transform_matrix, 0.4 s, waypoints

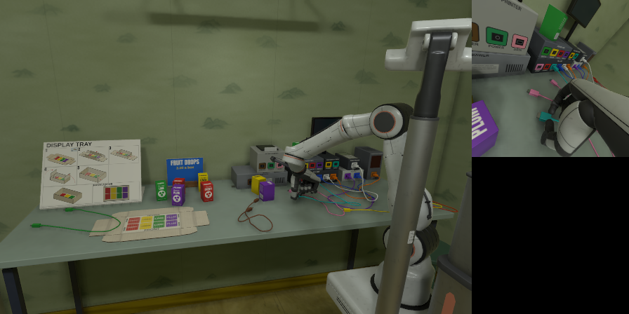R 611 102 830, 12 2 -99, 56 -83 5, 3, tips 24 48 154, 27 83 157, 9 61 94, -14 58 84, -30 58 76. Base. Camera -563 670 1391, 94 -21 -27, -21 -98 1
matrix: 0.823 0.556 0.120 0.611 0.558 -0.830 0.021 0.102 0.111 0.050 -0.993 0.830; gripper: 0.003; thumb: 0.024 0.048 0.154; index: 0.027 0.083 0.157; middle: 0.009 0.061 0.094; ring: -0.014 0.058 0.084; little: -0.030 0.058 0.076
base: 0.000 0.000 0.000

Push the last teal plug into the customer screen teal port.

gripper: 0.000; thumb: 0.028 0.073 0.142; index: 0.031 0.057 0.140; middle: 0.009 0.062 0.090; ring: -0.014 0.060 0.081; little: -0.030 0.059 0.073
